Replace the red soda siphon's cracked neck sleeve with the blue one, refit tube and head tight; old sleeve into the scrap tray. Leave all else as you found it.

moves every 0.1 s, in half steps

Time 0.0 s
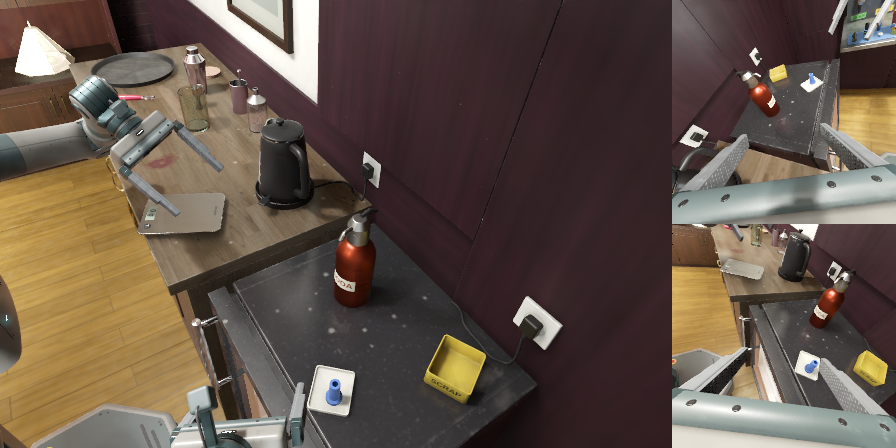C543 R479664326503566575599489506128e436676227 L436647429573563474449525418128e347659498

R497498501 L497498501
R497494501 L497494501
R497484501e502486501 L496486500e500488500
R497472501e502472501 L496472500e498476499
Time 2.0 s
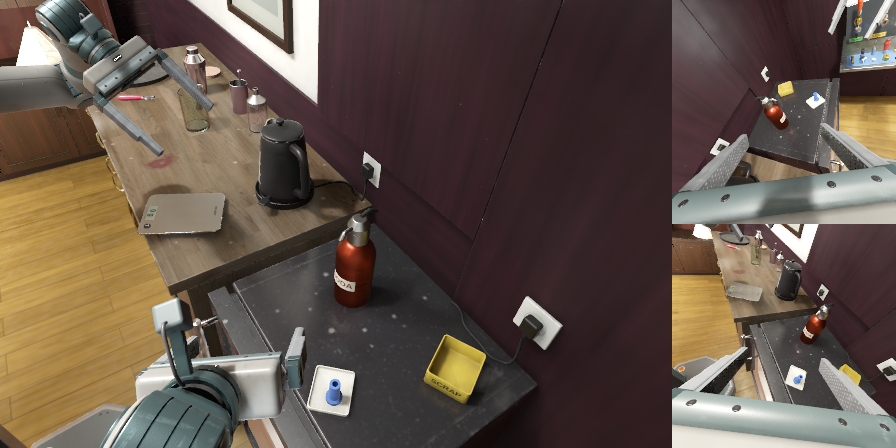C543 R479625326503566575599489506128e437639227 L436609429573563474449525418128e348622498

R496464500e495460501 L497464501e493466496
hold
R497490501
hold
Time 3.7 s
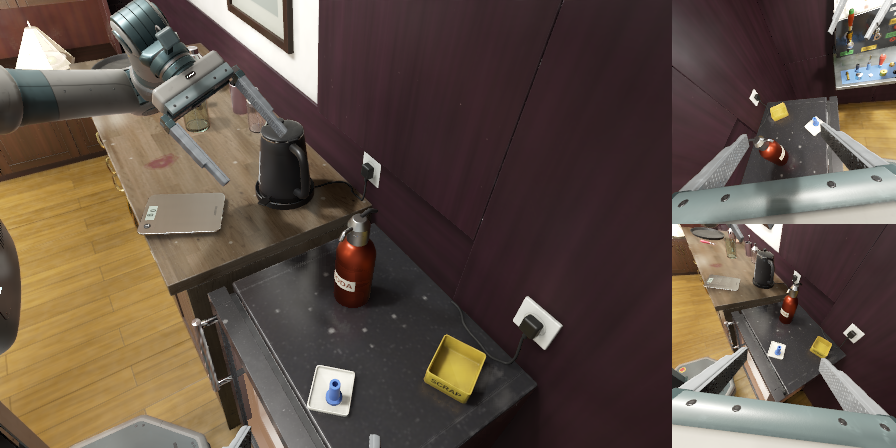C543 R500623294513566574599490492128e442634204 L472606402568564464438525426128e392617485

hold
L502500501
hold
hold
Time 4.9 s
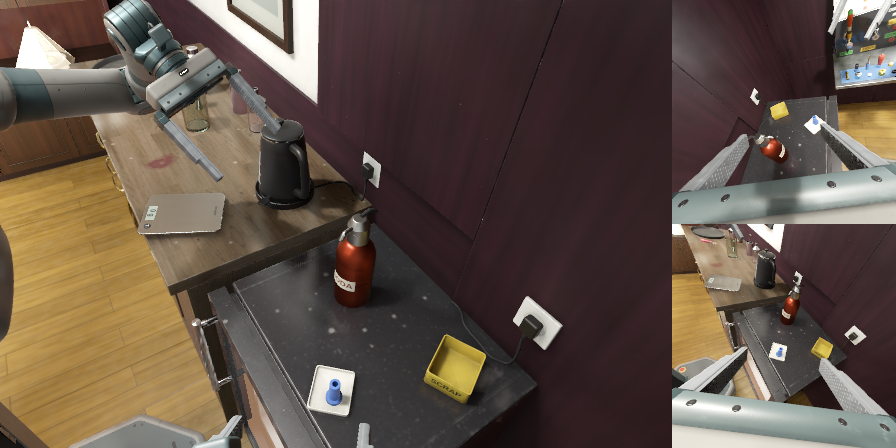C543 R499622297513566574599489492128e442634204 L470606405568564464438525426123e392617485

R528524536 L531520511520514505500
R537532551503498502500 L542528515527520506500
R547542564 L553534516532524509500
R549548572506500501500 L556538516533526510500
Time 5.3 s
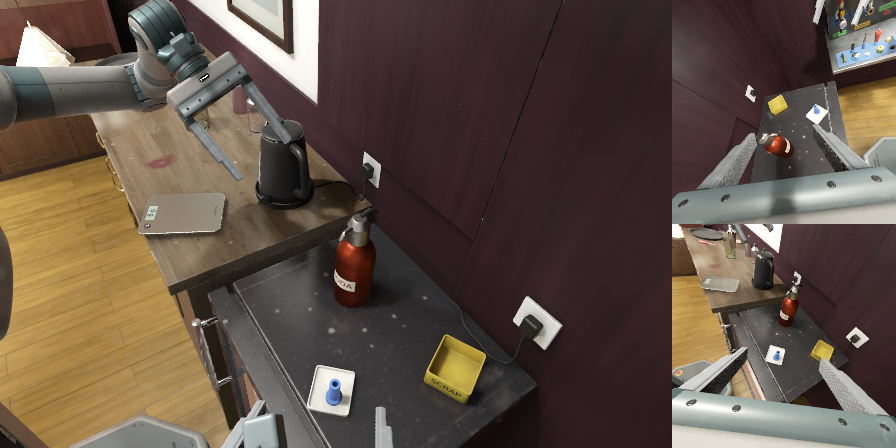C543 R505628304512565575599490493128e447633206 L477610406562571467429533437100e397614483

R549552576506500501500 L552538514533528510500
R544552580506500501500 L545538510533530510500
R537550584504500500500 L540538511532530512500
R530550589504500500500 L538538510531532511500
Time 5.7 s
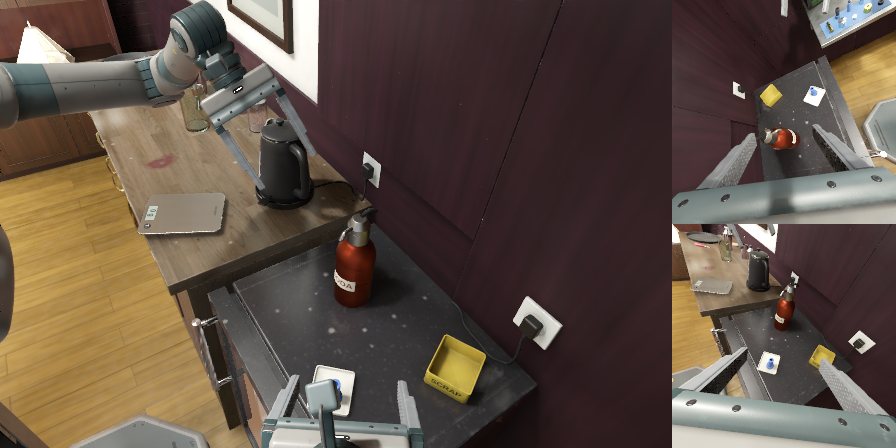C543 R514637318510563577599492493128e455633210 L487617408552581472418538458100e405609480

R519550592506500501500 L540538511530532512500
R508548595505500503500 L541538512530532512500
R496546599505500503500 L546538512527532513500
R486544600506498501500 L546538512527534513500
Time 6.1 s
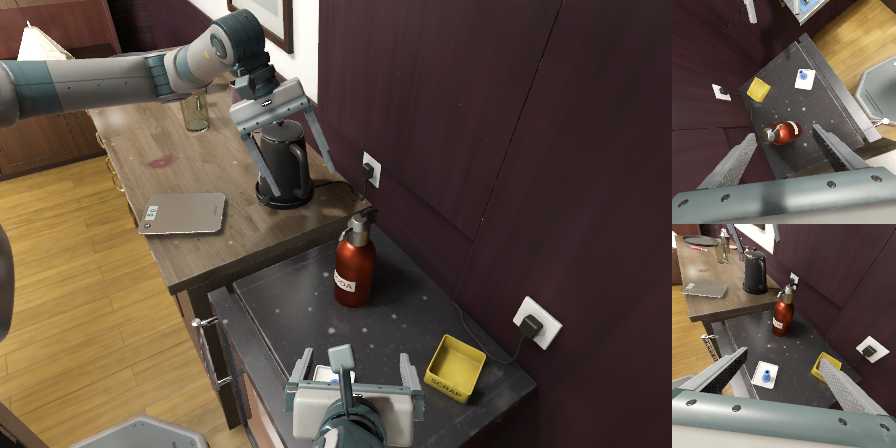C543 R517646334509561579600494493128e462639219 L495624410540589479409537482100e413605476

R482542600506498501500e521566581 L548536513524534514500
R480542599506498501500 L547534515524536514500
R485542599505500503500 L547534515523536516500
R489544600505500503500 L548534513522536515500
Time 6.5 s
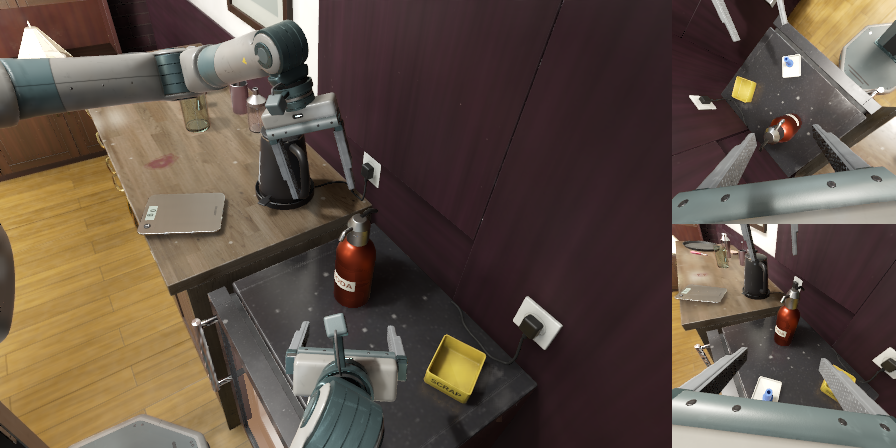C543 R514654351507558581600495494128e465650233 L504631412527595485404528508100e422600469

R499544598505498503500 L548536513521536516500
R507546596506498501500 L548536513521536516500
R513548595506498501500 L548534513518538517500
R515550594506500501500 L548534513518538517500
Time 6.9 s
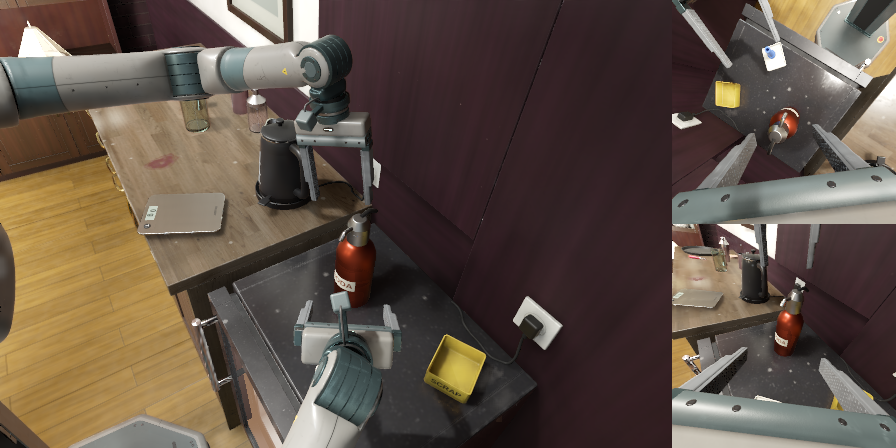C543 R516662368506556583600497495128e467658247 L513638415514599491406516531100e431595460

R516550592505500503500 L546532512516536516500
R517548591505500503500 L541530512514534515500
R516546585 L533524510511528513500
R516540576504500500500 L523516508508526509500
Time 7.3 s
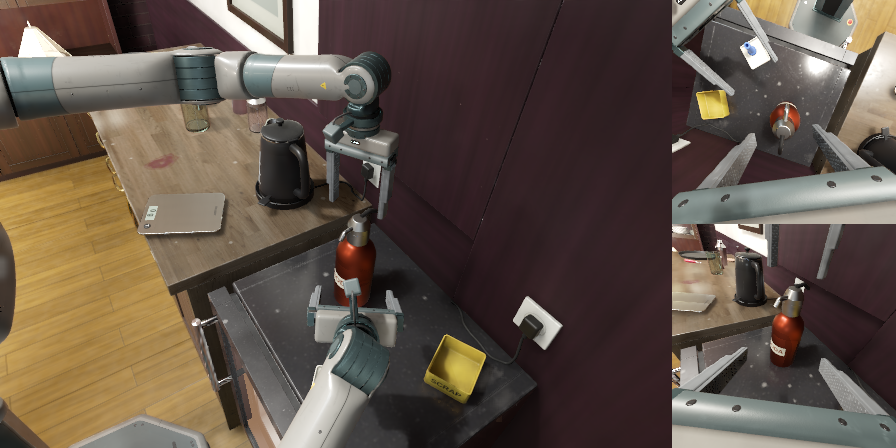C543 R519671383504553585600500496128e468664262 L521643416502600498414503551100e440591448

R509530561 L510508506506550506500
R506520542503500499500 L501500503502580501500
R500510523 L497498501501604498500
R499504511500500500500 L496496500499608497500
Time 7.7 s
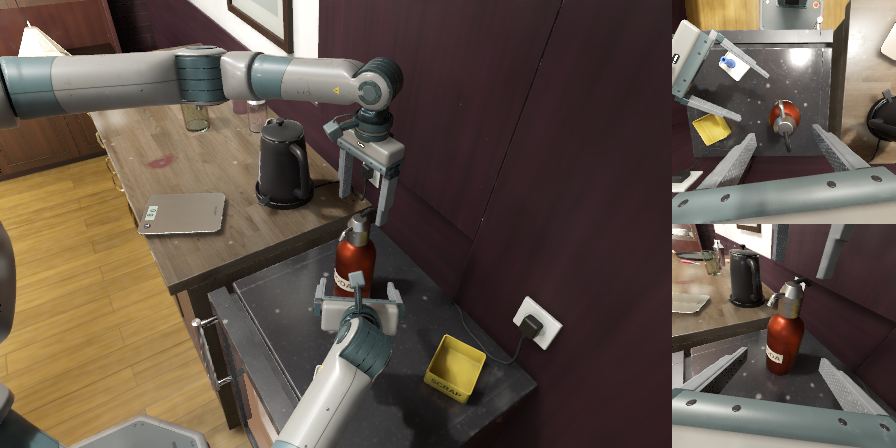C543 R521676392504551586600500496128e469665269 L522645417499600500441500581100e442589445

L496498500501578498500
L497498501500540500500
L497498501
hold
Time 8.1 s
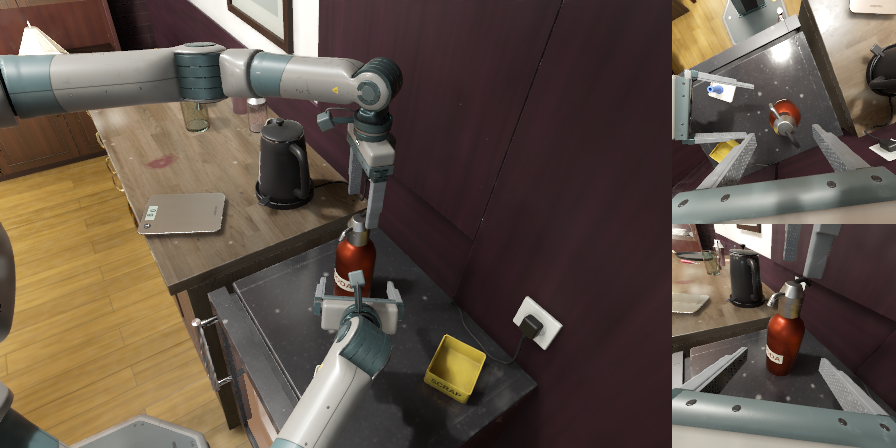C543 R521676392503552586600500496128e469666270 L523645417500600500472500596100e442588445

hold
R497496501
hold
L495498501
R496496500 L492496502
R496494500
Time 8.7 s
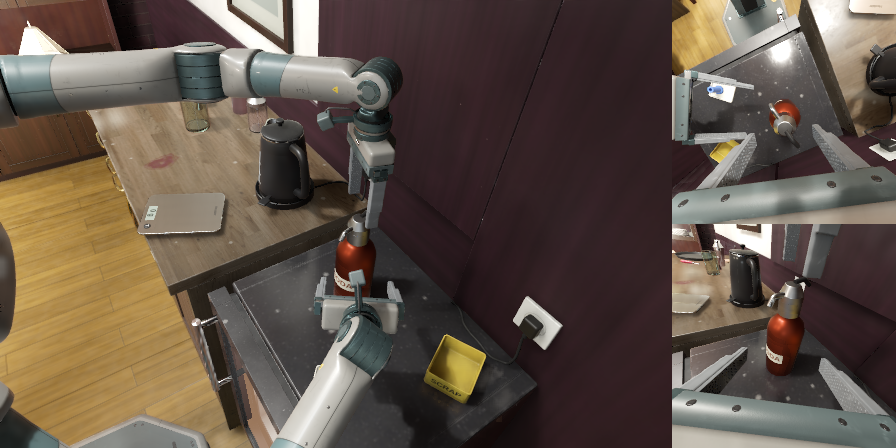C543 R521676392503552586600500496128e469665270 L522645417500600500472500596100e442588445

hold
hold
hold
R496500502 L496500500500500500480
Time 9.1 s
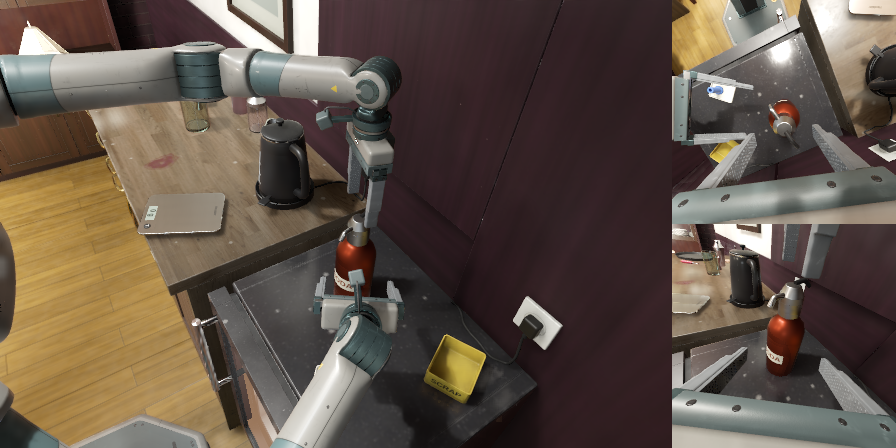C543 R521676392503552586600500496128e469665270 L522644417500600500472500596100e442588445

R497512514 L496514500
R498528529e492512534 L495532501
R498552547 L495558501
R499570562 L495574504e497548494
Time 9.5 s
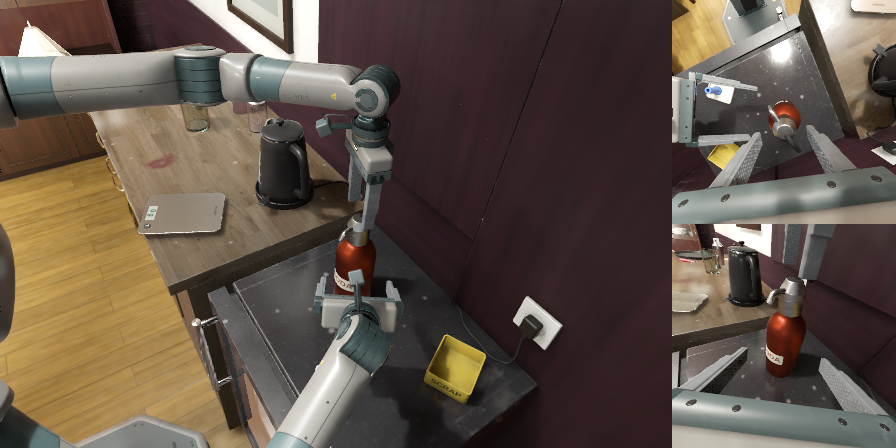C543 R521680396503551586600500496128e468667274 L522649417499600500472500596080e442590445

R499580571 L496580502e496552491
R499578573 L496574500e497548489
R498568568 L496558500
R499556562 L496542500
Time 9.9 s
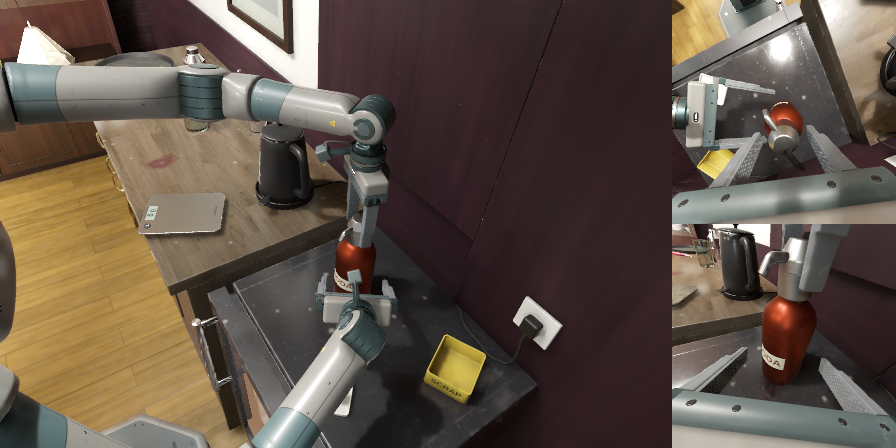C543 R522694408503551586600500496128e465670285 L522662417499600500472500596080e441598445

R498548556 L496524500
R499544555
R499536550
R499530541
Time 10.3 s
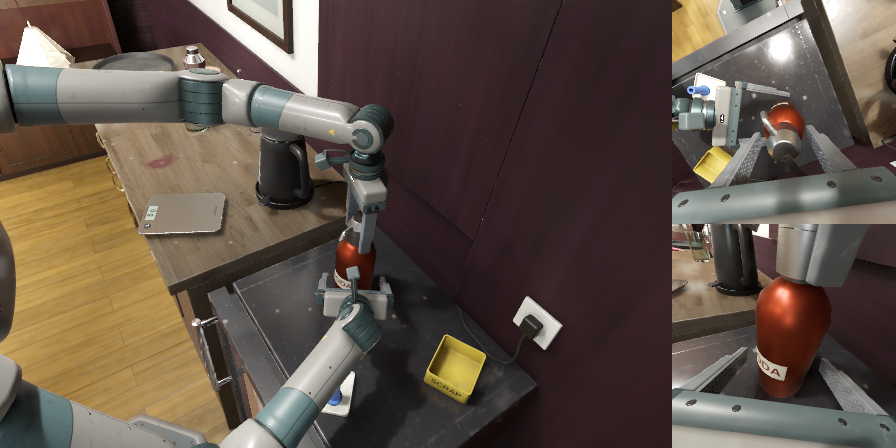C543 R522702418503551586600500496128e465670295 L522666417500600500472500596080e441600444

R498516527
R498508512
hold
hold
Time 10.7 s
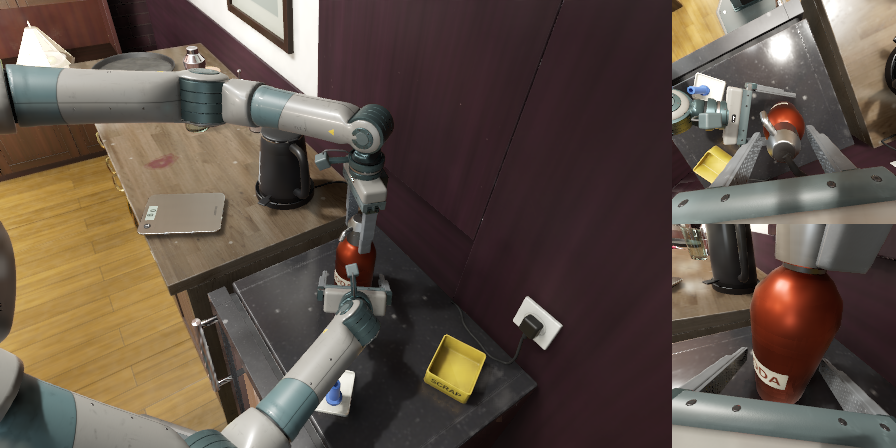C543 R522705422503552586600500496128e465670298 L522666417500600500472500596080e440600444

hold
hold
L497498501
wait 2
R498498499500500500460 L497496501501500498460
R498498499500500500460 L497498501501500498460
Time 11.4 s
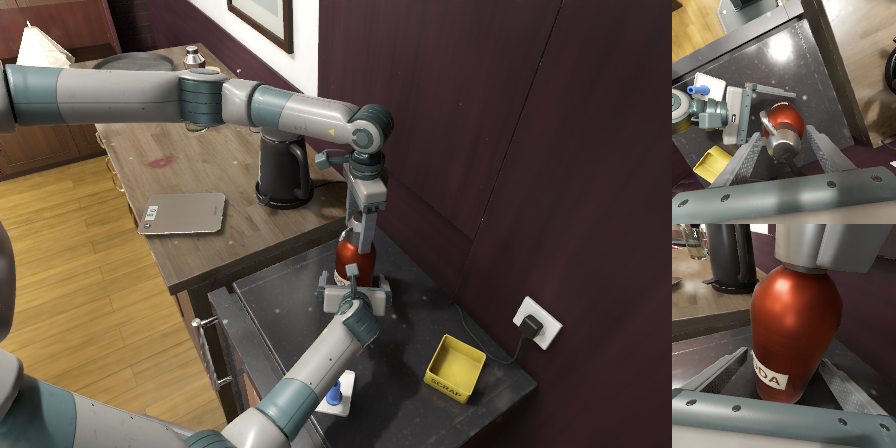C543 R522705422503552586600500496117e465670298 L522666417500600500472500596075e440600444

R498498499500500500460 L497498501500500500460
R498498499500500500460 L496498500500500500460
R498498499500500500490 L496498500500500500490
R498498499500500500490 L496498500500500500490
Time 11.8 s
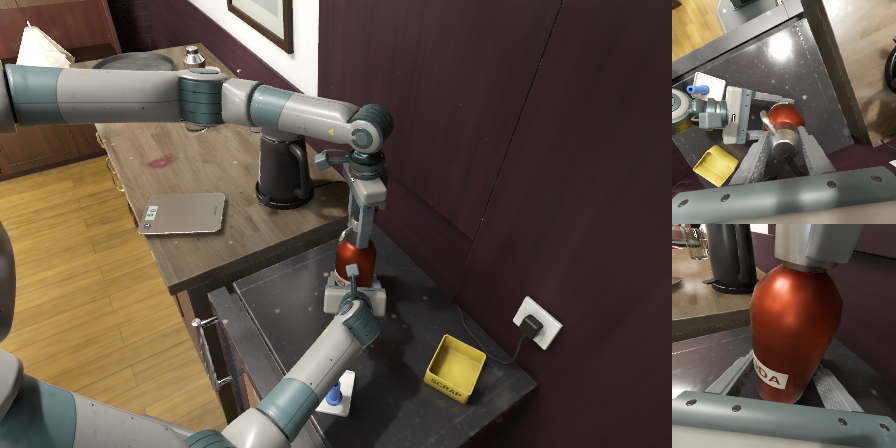C543 R522705421503552586600500496089e465670298 L522666417500600500472500596049e440600445

R498498499500500500490 L496498500500476500490
L496498500500432500500
L496498500500392500500
L496498500500370500500
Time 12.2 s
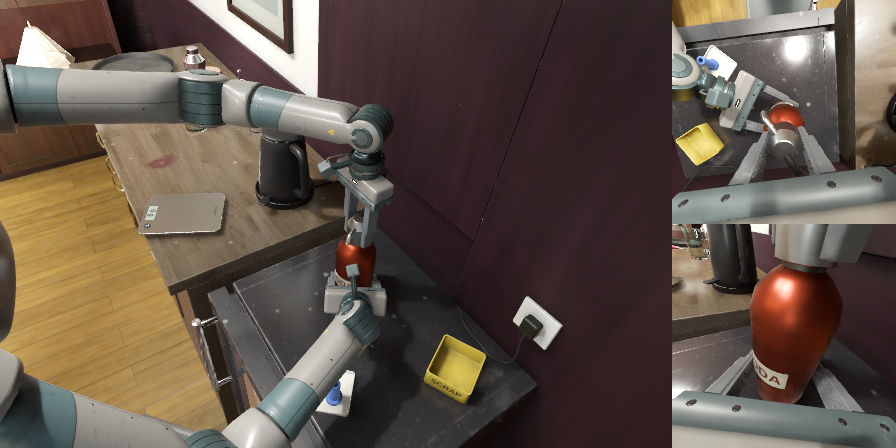C543 R522705421503551586600500497089e465670298 L522666417500600500435500576049e440601444

L496498500500362500500
L496498500500362500500e503520486
L496498500500362500500
L497498501500362500500
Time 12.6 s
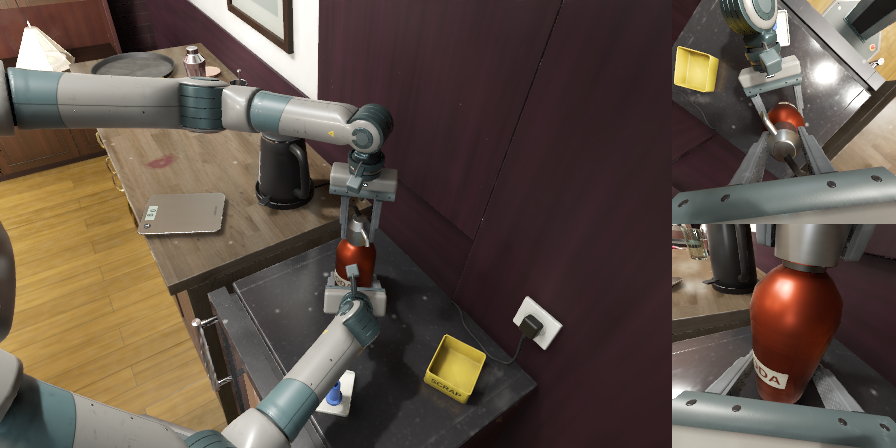C543 R522705421503551586600500496089e465670298 L522665417500600500400500504049e440603443

L496498502500360500500
L495498501500360500500
L495498501500362500500
L496498500500362500500e503522483
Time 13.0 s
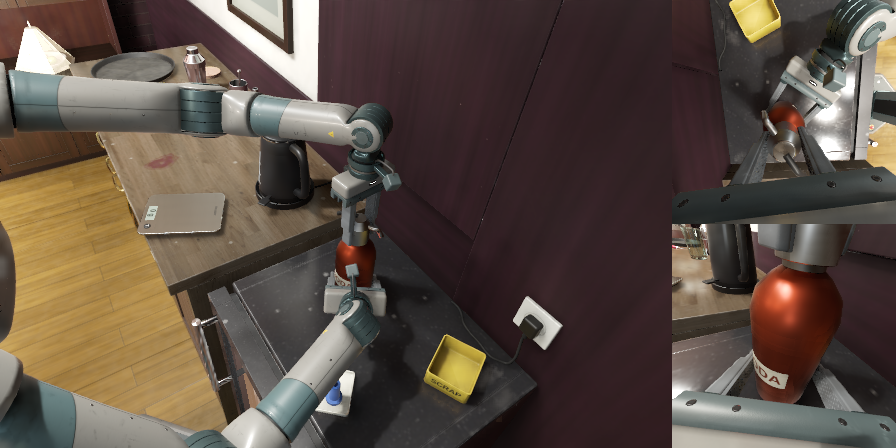C543 R522705421503552586600500496089e465670298 L522665417500600500429500429049e440606443

L496498500500362500500
L496498500502362501500
L496498500499362502500
L496498500499362502500
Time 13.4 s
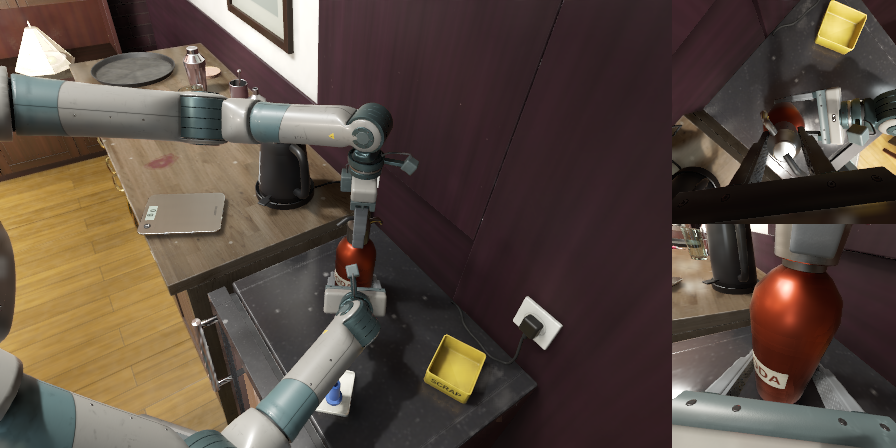C543 R522705421503551586600500496089e465670298 L522665417501600500504500400049e440610441

L495498501499362502500
L494498499499362502500e506520478
L494498499499362502500
L494498499499362502500
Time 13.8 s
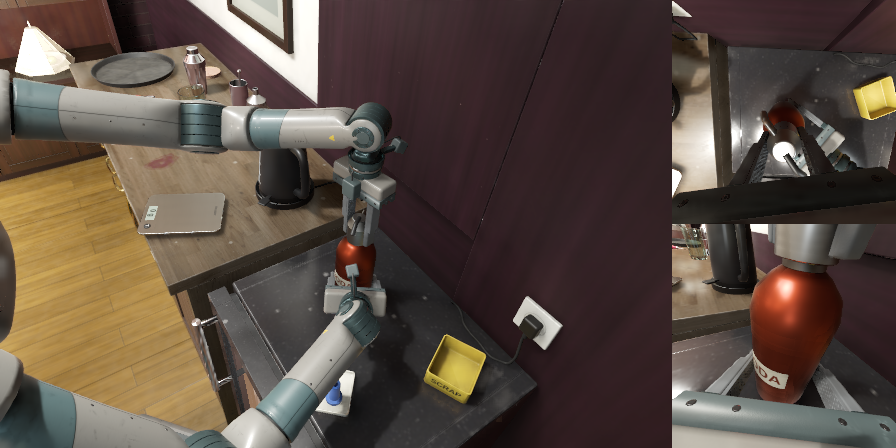C543 R522705421503551586600500496089e465670298 L522665418501600500576499436049e440613438

L496498500499362502500
L496498500499362502500
L496498500499362502500e506520469
L494498499499362502500
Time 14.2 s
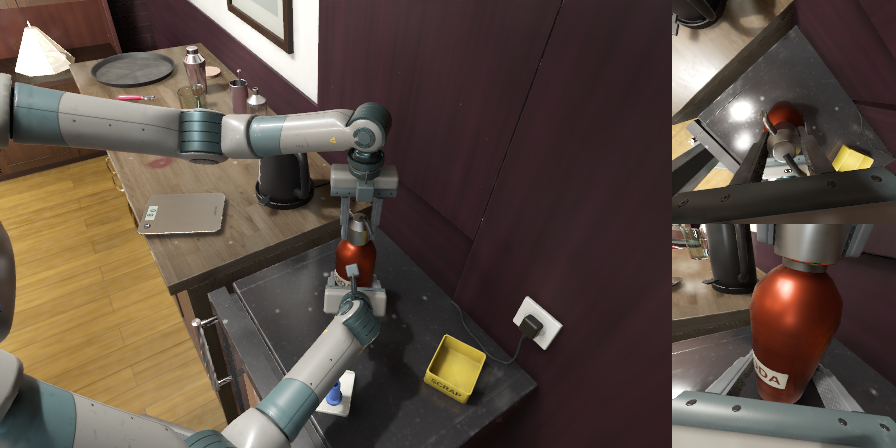C543 R522705421503551586600500496089e465670298 L522665418501600500599499512049e440617435

L494498499499362502500
L496498500499360502500
L496498500499386502500
L496498500499430502500
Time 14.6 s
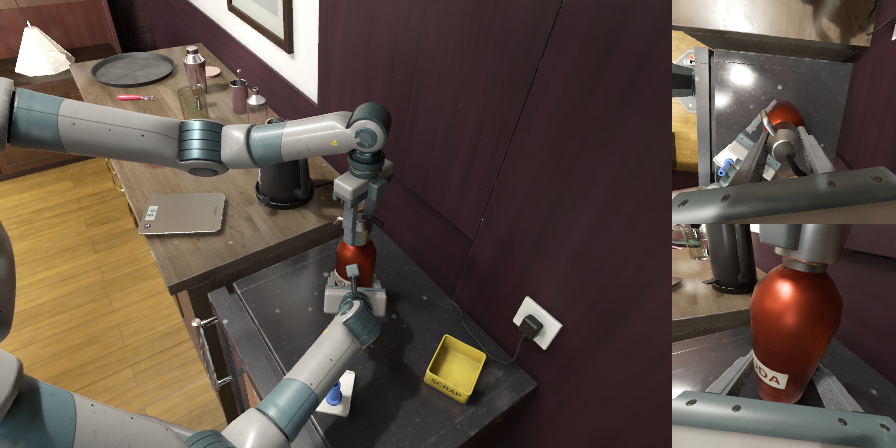C543 R522705421503551586600500496089e465670298 L522665418500600500568499573049e440621431

hold
hold
hold
hold
L496498500499500502540
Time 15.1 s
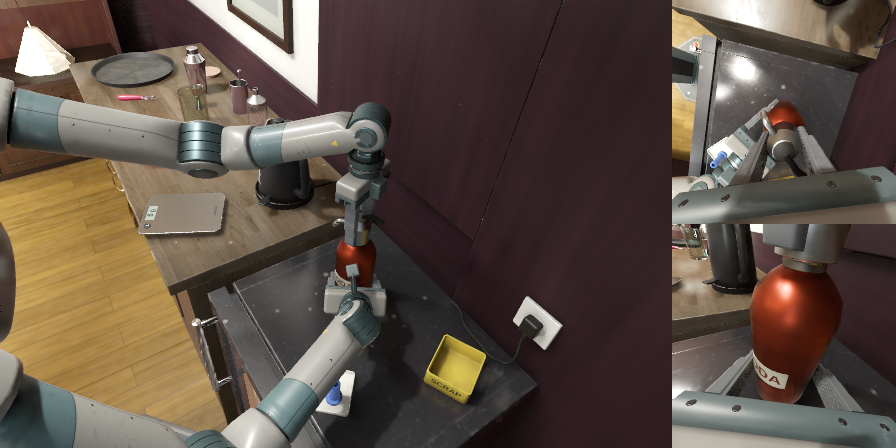C543 R522705421503552586600500496089e465670298 L522665418500600500558499582049e440621430

L496498500499500502540
L496498500500500500540
L497496498500500500540
L497498498500500500538
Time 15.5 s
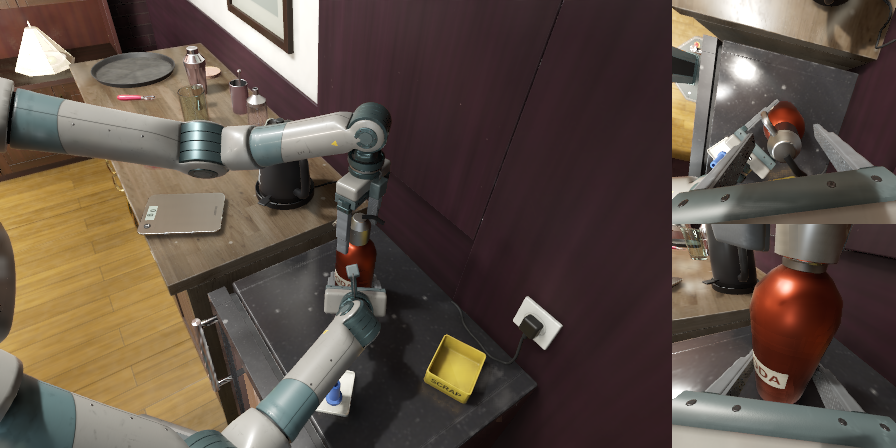C543 R522705421503551586600500496089e465670298 L522665418500600500558500582105e440621430

hold
L497498501498508499500
L497496501498546499500e501472526
L495496501500590500500e500454544
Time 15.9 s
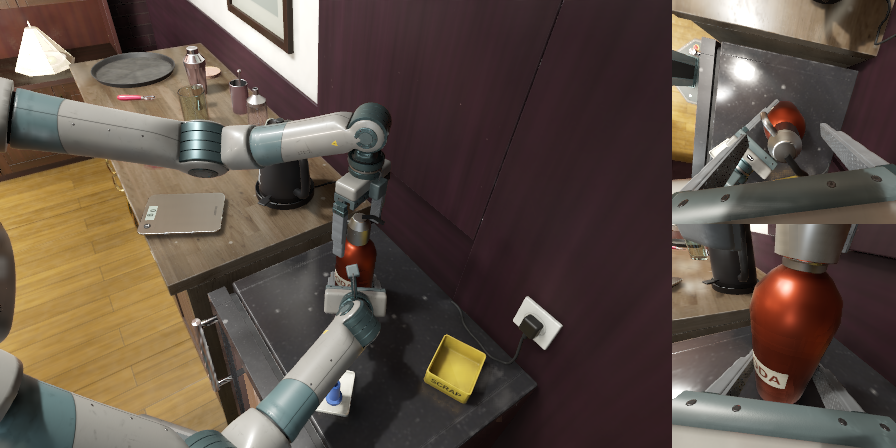C543 R522705421503551586600500496089e465670298 L522665417500600500564500577128e440620431

L494496503500620500500e498444552
L492498502500630500500
L493498500498634499500
L496498500498634499500
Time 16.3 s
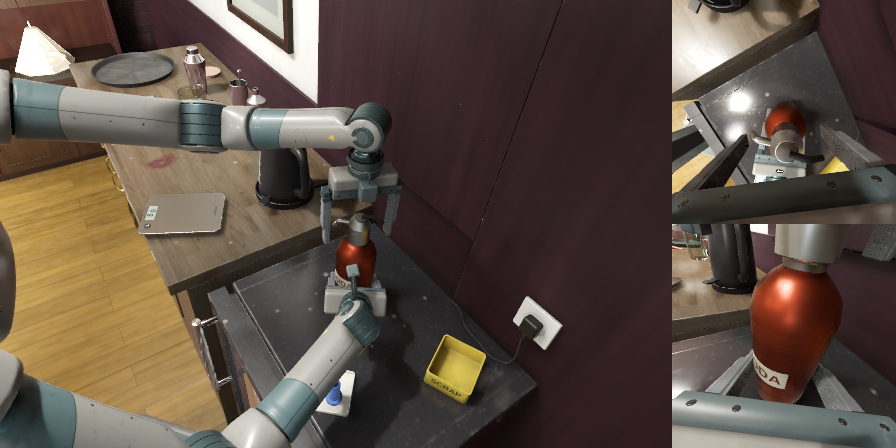C543 R522705421503551586600500496089e465670298 L521665418500600501599500513128e440613439

L497498498498636499500
L496498500500634500500
L496498500500636500500
L498498499500636500500
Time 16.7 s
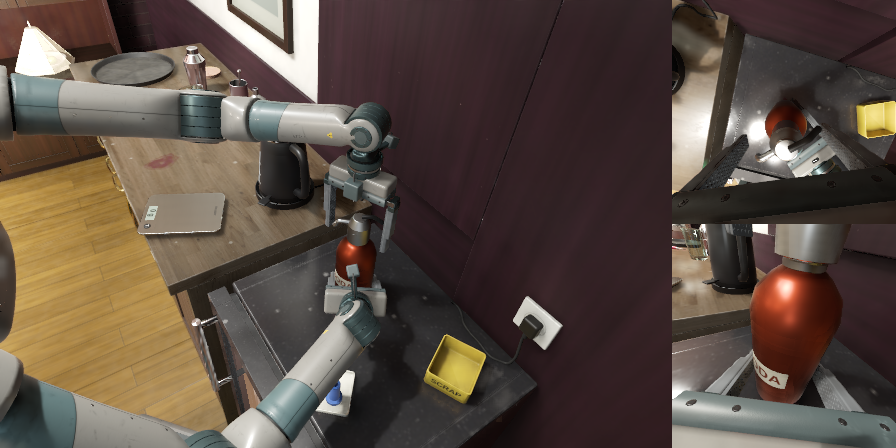C543 R522705421503551586600500496089e465670298 L521665418500600500584500446128e440609442

L498498499498636499500
L497496501498634499500
L496498500500634500500
L496498500500634500500
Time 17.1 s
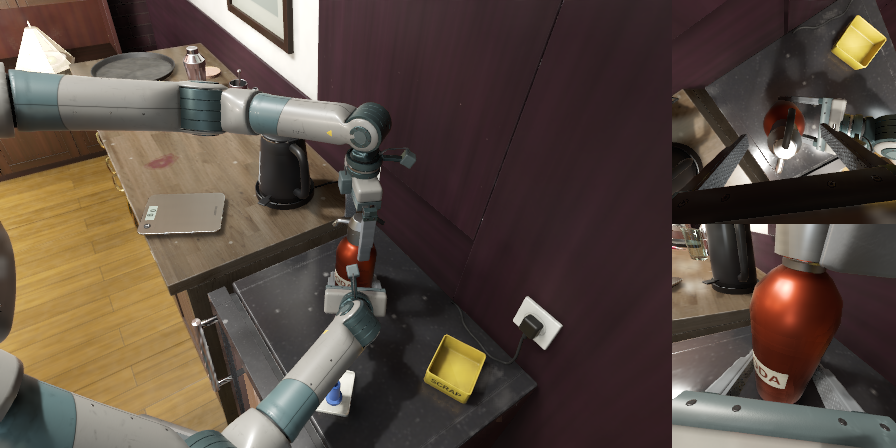C543 R522705421503551586600500496089e465670298 L521665418500600500508500400128e440605444

L497496501500636500500e505490496
L497498501500636500500
L498498499500636500500
L497498498500636500500
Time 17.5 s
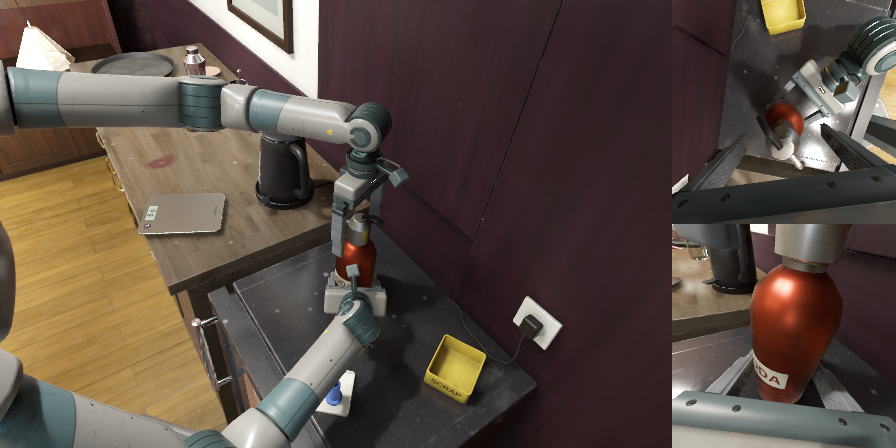C543 R522705421503551586600500496089e465670298 L521665418500600500433501426128e440603445

L496498500500634500500
L497496501500634500500
L497498501499634502500
L497498501499636502500
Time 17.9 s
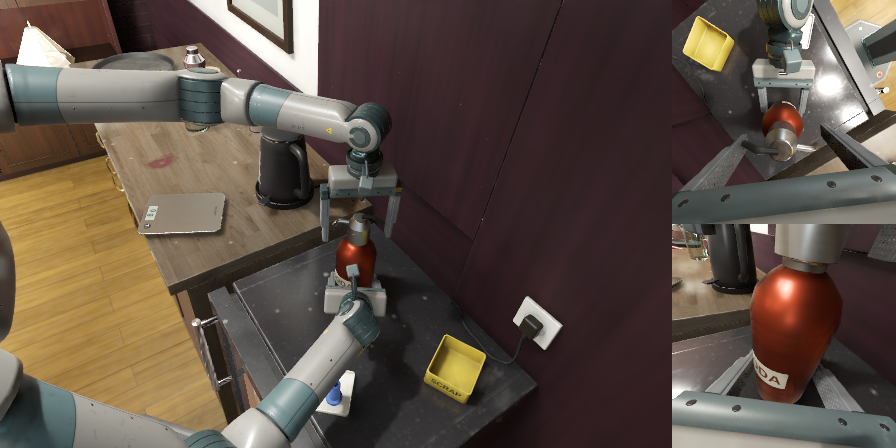C543 R522705421503551586600500496089e465670298 L521665418500600501401500487128e440600445

L497498498500636500500
L497496498498636499500
L498498499498636499500
L499498502500636500500
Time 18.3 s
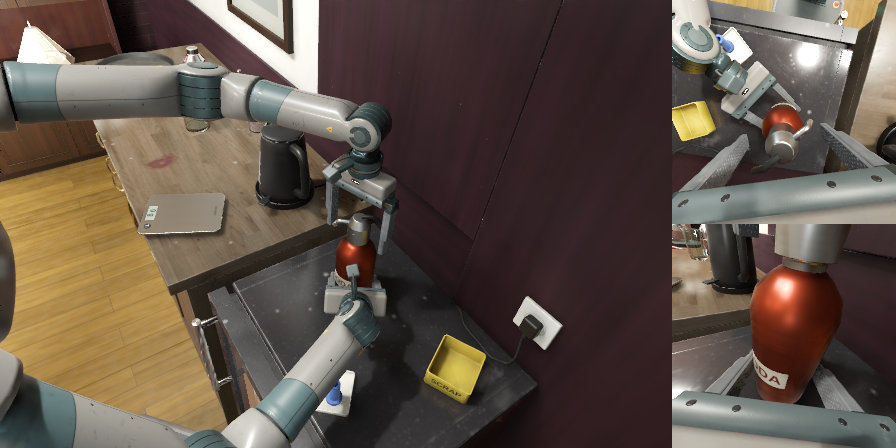C543 R522705421503551586600500496089e465670298 L521665418500600500429500571128e440597446

L500498500500634500500e506496490
L501496498500628500500
L501498498500590500500
L498498499500548500500
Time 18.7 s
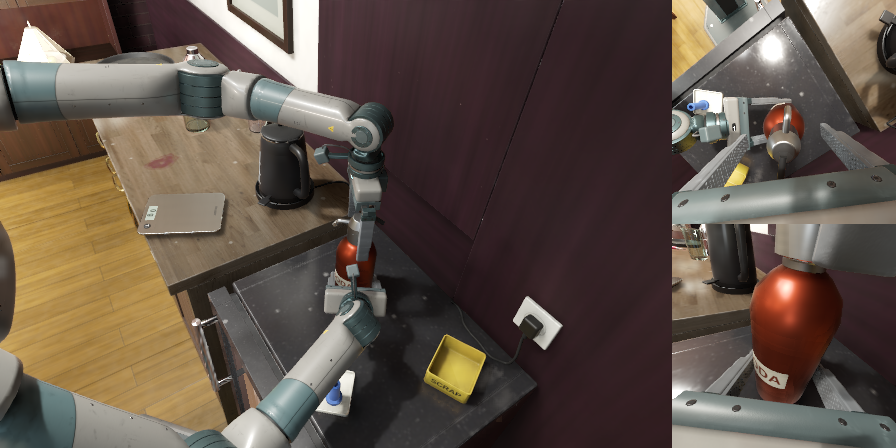C543 R522705421503551586600500496089e465670298 L522665417500600500495500600128e441596445

hold
hold
hold
hold
L497498501500500500460
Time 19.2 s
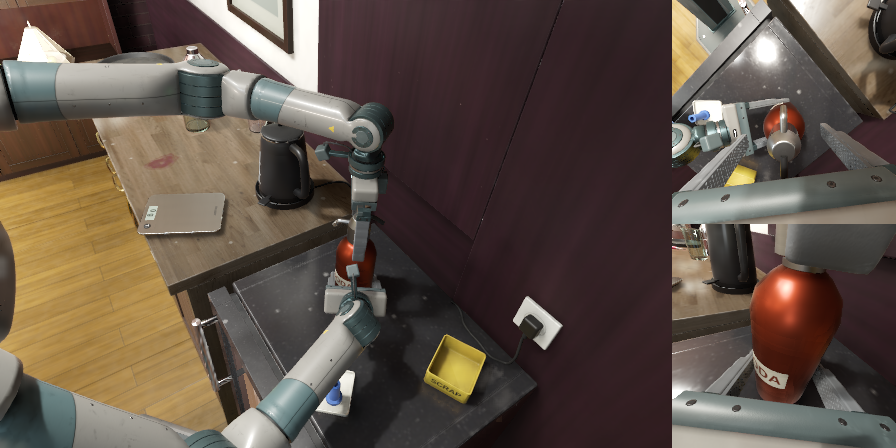C543 R522705421503551586600500496089e465670298 L522665417500600500502500600128e441596445

L497498501500500500460
L497498501500500500460
L497498498501500498460
L497498498501500498460
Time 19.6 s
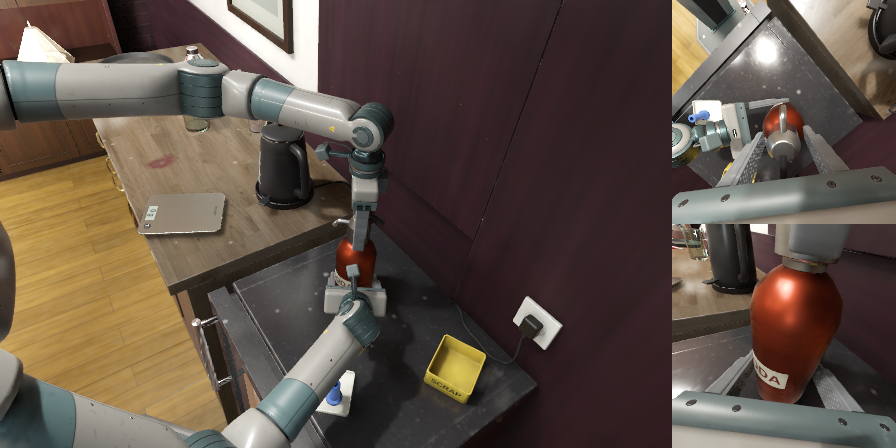C543 R522705421503551586600500496089e465670298 L522665418500600500502500600069e441596445

L496498500500500500460
L497498501500500500490
L497498501500500500490
L497498501500474500490
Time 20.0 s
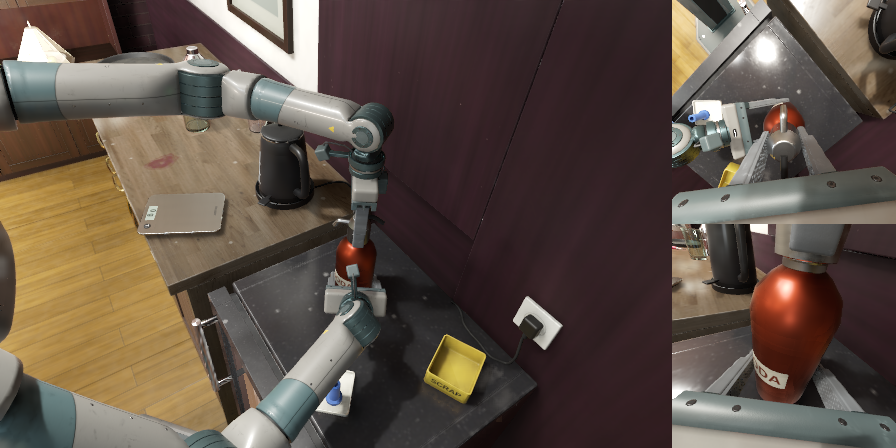C543 R522705421503551586600500496089e465670298 L522665417500600500502500600049e441596445

L497498501500432500500
L496498500500394500500
L496496500500374500500
L497496501500366500500
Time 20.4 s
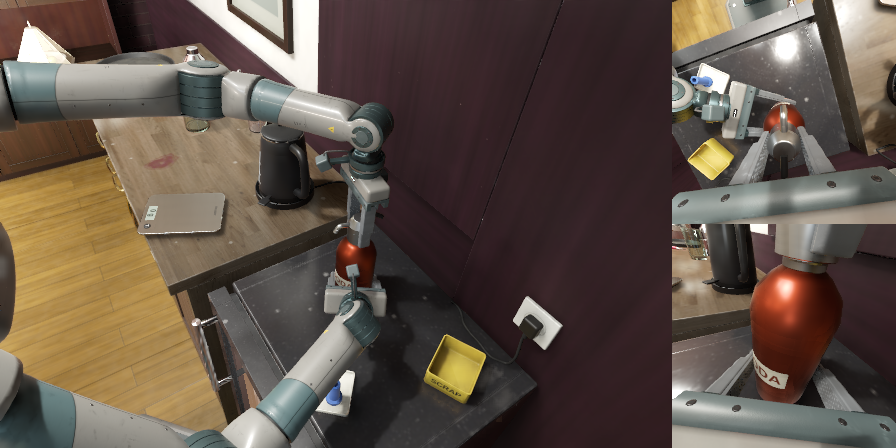C543 R522705421503551586600500496089e465670298 L522665417500600500453500588049e441597445

L496496502500364500500
L496496502500364500500e503516490
L495498501502364501500
L495498501502364501500
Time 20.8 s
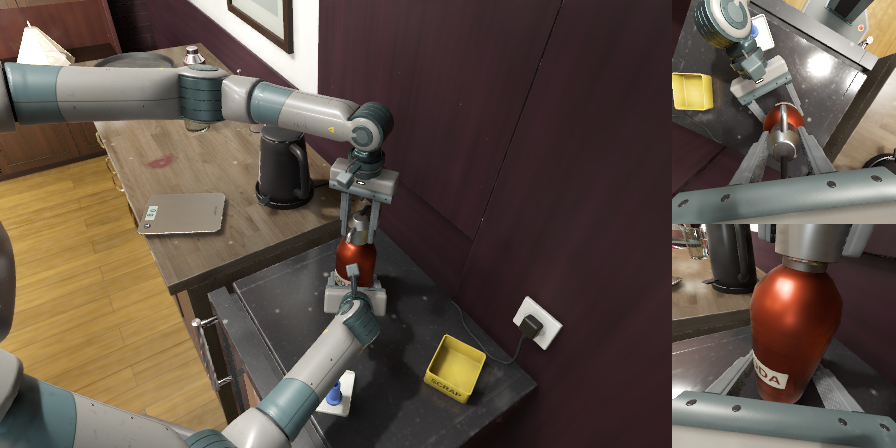C543 R522705421503552586600500496089e465670298 L522665417500600499404500526049e440599445

L495498501502364501500
L495498501502364501500
L495498501501364503500
L495498501501366503500
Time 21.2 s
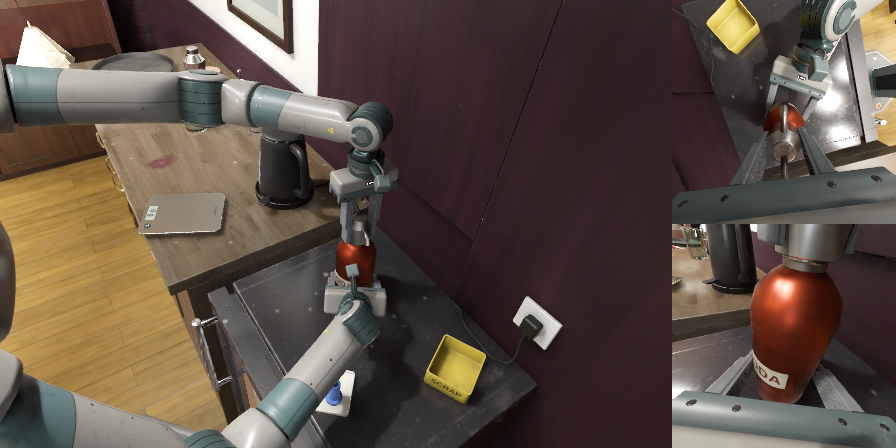C543 R522705421503552586600500496089e465670298 L522665417501600500414500448049e440601445

L495498501501366503500e504514484
L493498500501364503500
L493498500499364502500
L493498500499364502500
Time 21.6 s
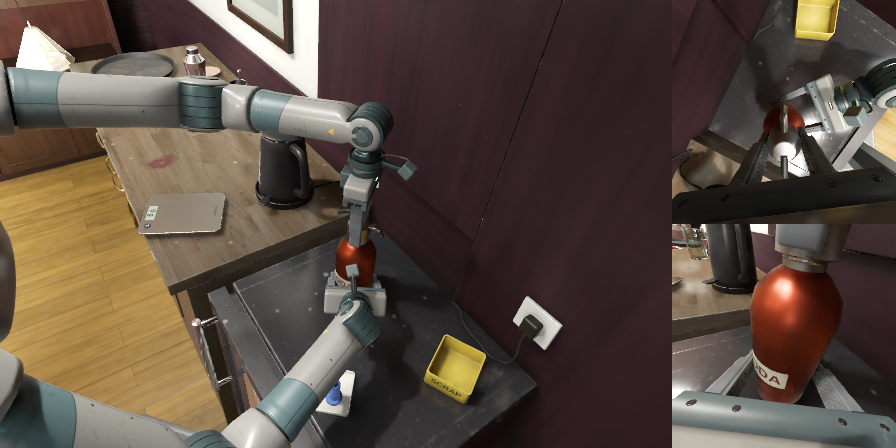C543 R522705421503551586600500496089e465670298 L522665417501600500478500402049e440603444

L493498500499364502500
L494498499499364502500e505518482
L494498499499364502500
L494498499499364502500
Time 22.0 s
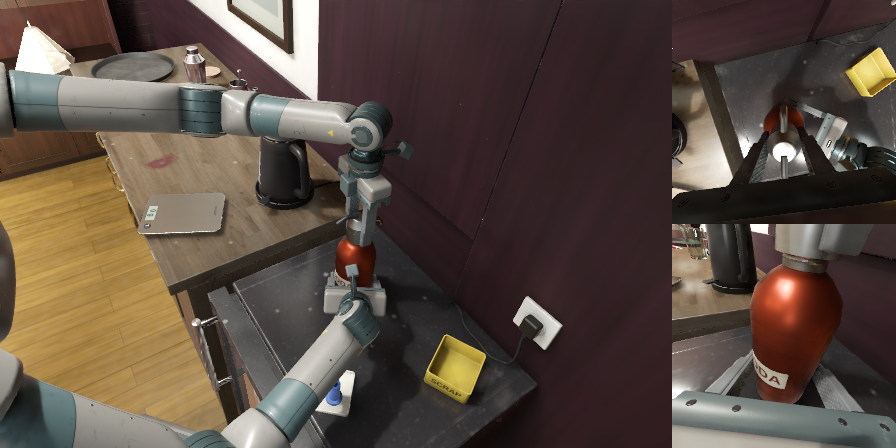C543 R522705421503551586600500496089e465670298 L522665418501600500556500417049e440606443

L494498499499366502500
L494498499499366502500
R497498501 L496498500499364502500e506518478
L496498500499364502500
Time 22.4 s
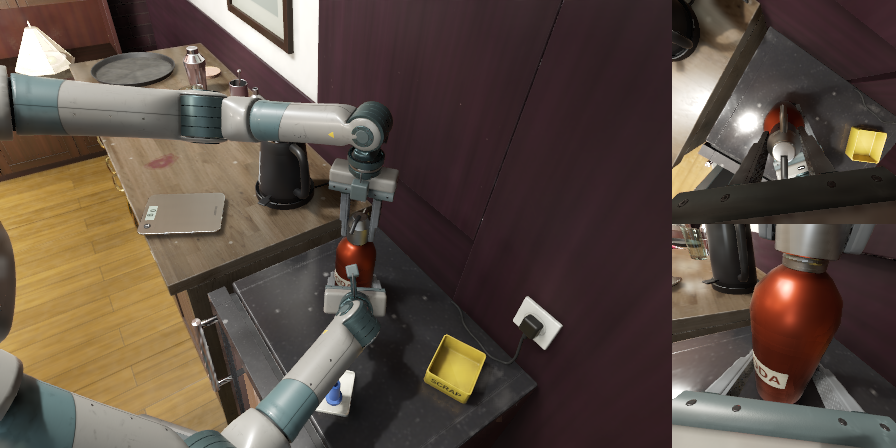C543 R522705421503551586600500496089e465670298 L522664418501600501596500473049e440609441

L497498498499364502500
L494496499500364500500
L494496499500364500500
L496498500500390500500
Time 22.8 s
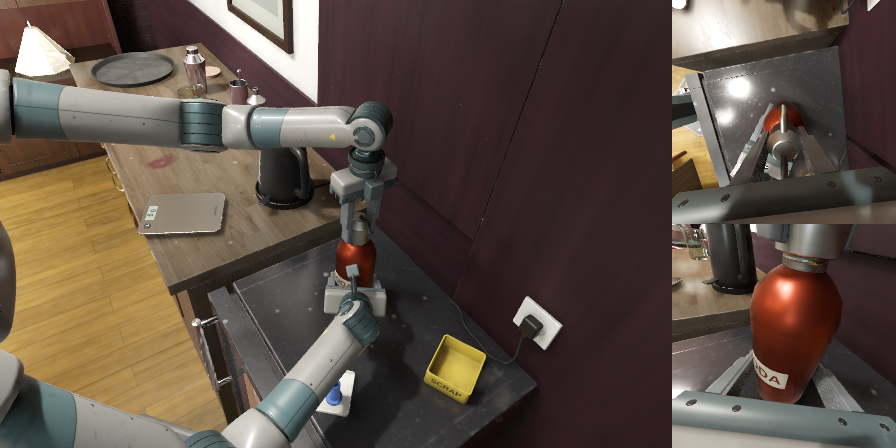C543 R522705421503551586600500496089e465670298 L522664418500600501585500552049e440613438

L497498498500432500500
hold
hold
L496498500
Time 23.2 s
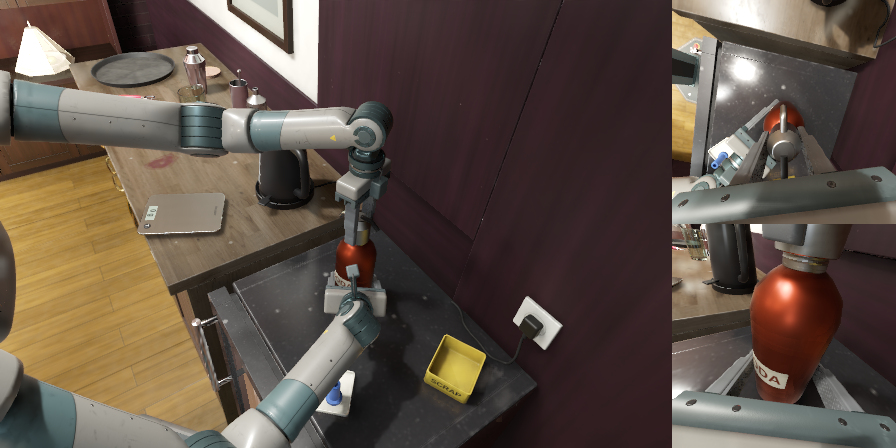C543 R522705421503551586600500496089e465670298 L522664417500600501559500581049e440614437

hold
L496498500498500499540
L496498500498500499540
L497498501500500500540
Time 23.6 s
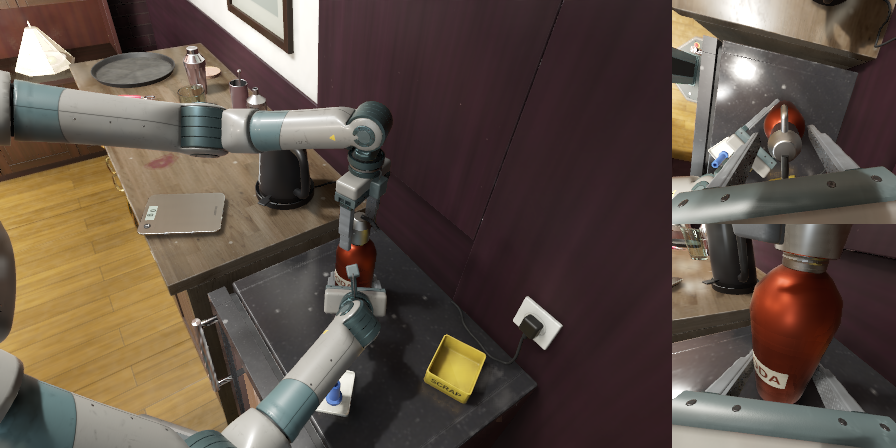C543 R522705421503551586600500496089e465670298 L522664417500600500558500581089e440614437

L497498501500500500539
hold
hold
hold
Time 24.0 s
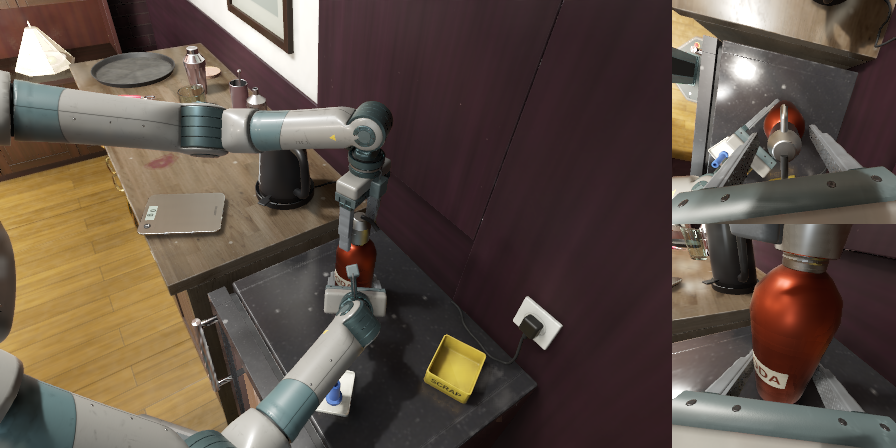C543 R522705421503551586600500496089e465670298 L522664417500600500558500581089e440614437

hold
hold
hold
L496498500500508500500
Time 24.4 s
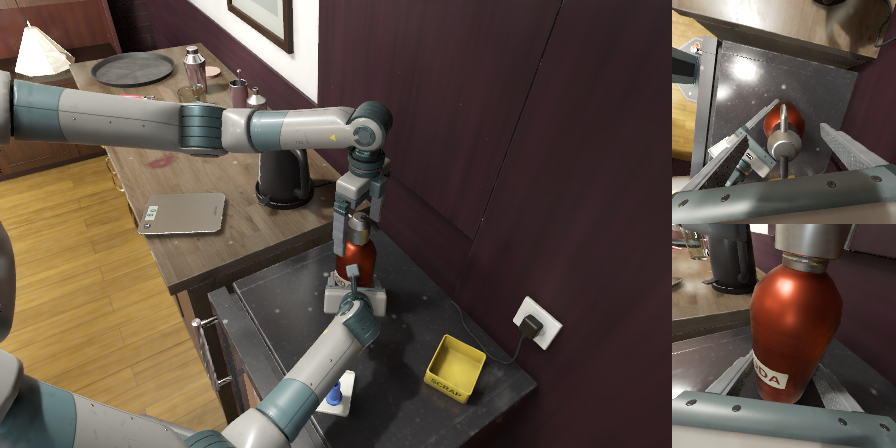C543 R522705421503551586600500496089e465670298 L522664417500600500559500581128e440614437

L495498501500546500500e504494498
L494496503500590500500
L494496503500620500500
L495496501500634500500
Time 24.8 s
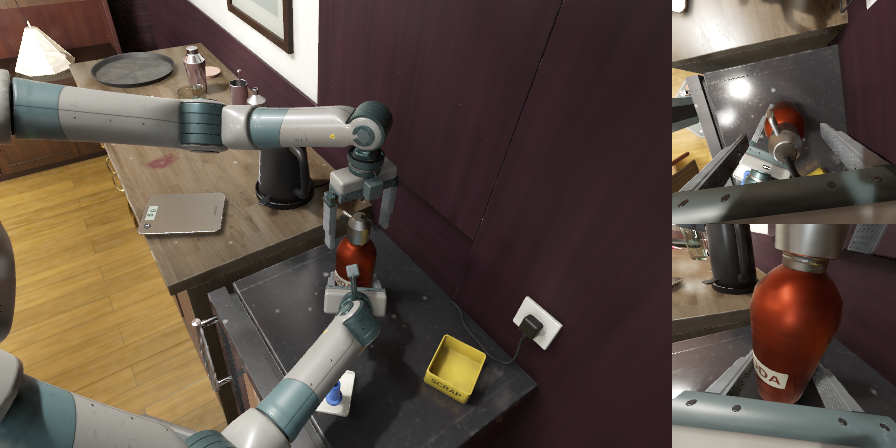C543 R522705421503551586600500496089e465670298 L521664418500600500587500550128e440613439

L496498502498636499500
L497498501498638499500
L496498502498638499500
L496496500500638500500
